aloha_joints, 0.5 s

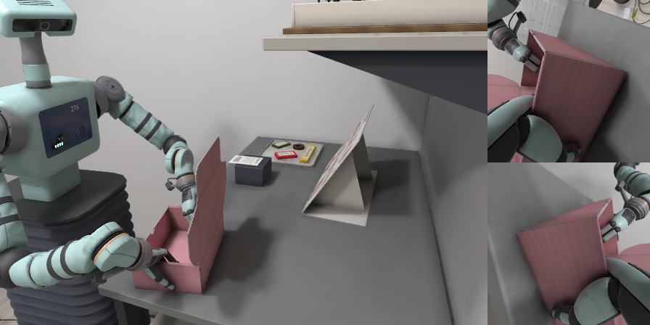R joints 23 18 8 97 90 -109 -61, 502 -228 23, 50 3 -86, -11 99 -3, 4, tips 14 28 104, 19 44 105, 4 45 105. L joints 41 27 -48 105 52 -73 -3, 475 7 24, 48 10 -87, -19 98 1, 4, tips 9 -31 103, 17 -47 104, 4 -48 104. Torso joints 277. Base. Camera 842 -782 578, -26 88 -39, 96 27 -3
[0.717, 0.467, -0.832, 1.835, 0.900, -1.267, -0.054, 0.05, 0.009, -0.031, 0.103, 0.017, -0.047, 0.104, 0.004, -0.048, 0.104, 0.407, 0.321, 0.133, 1.696, 1.579, -1.901, -1.066, 0.05, 0.014, 0.028, 0.104, 0.019, 0.044, 0.105, 0.004, 0.045, 0.105, 0.277, 0.000, 0.000, 0.000]

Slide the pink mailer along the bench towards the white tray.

[0.704, 0.470, -0.835, 1.836, 0.868, -1.231, -0.075, 0.00, 0.013, -0.043, 0.098, 0.017, -0.040, 0.101, 0.004, -0.045, 0.102, 0.404, 0.318, 0.137, 1.693, 1.584, -1.896, -1.080, 0.00, 0.019, 0.052, 0.093, 0.017, 0.033, 0.100, 0.004, 0.038, 0.101, 0.276, 0.000, 0.000, 0.000]
